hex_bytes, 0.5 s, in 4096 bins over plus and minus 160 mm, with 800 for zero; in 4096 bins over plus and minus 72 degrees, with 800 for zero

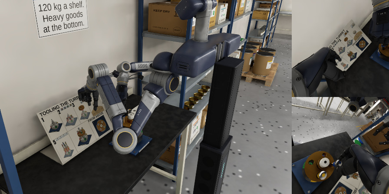R -110 662 1196, 0 100 -1, -10 -1 -100, 10, tips 15 30 124, 15 65 125, 6 44 63, -10 42 56, -22 42 51. L -245 551 1030, 0 100 0, 64 0 -77, 24, tips 15 -19 125, 15 -74 125, 6 -43 74, -10 -40 66, -21 -39 60. Base. Camera 892, 1 44 90, 100 -2 0

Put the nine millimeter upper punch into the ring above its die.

8037F8917800800800FFF800800800800800800800800800800800800800800800800800800800800800BF7800800800800800800800800800800800800800800800800800800
